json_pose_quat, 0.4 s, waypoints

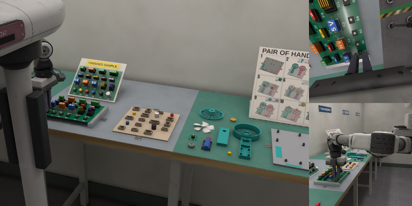R 627 107 852, -1 0 -100, -100 4 1, 12. Camera -449 -550 1427, 89 19 -41, 23 -97 5
{"arm": {"position": [0.627, 0.107, 0.852], "rotation": [0.002, 0.691, -0.723, -0.003], "gripper": 0.012}}

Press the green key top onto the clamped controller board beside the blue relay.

{"arm": {"position": [0.627, 0.106, 0.842], "gripper": 0.000}}
